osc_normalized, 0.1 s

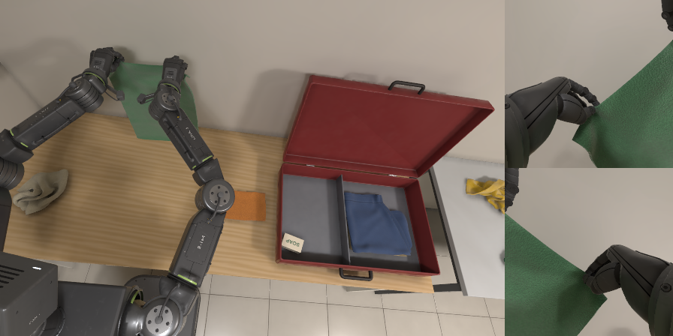R 787 -100 1307, 73 1 -68, 68 2 73, 0, tips 14 41 100, 13 53 105, 3 51 105, -10 45 102, -23 47 92. L 787 82 1307, 73 -1 -68, -68 1 -73, 0, tips 14 -42 101, 25 -46 105, 2 -48 106, -11 -41 102, -23 -43 92. Base. Camera 120 -328 1965, 45 -7 -89, 7 -99 12

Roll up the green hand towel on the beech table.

[0.000, 0.000, 0.000, 0.000, 0.000, 0.000, 1.00, 0.000, 0.000, 0.000, 0.000, 0.000, 0.000, 0.000, 0.000, 0.000, 0.000, 0.000, 0.000, 0.000, 0.000, 0.000, 0.000, 0.000, 0.000, 0.000, 0.000, 0.000, 1.00, 0.000, 0.000, 0.000, 0.000, 0.000, 0.000, 0.000, 0.000, 0.000, 0.000, 0.000, 0.000, 0.000, 0.000, 0.000, 0.000, 0.000, 0.000]
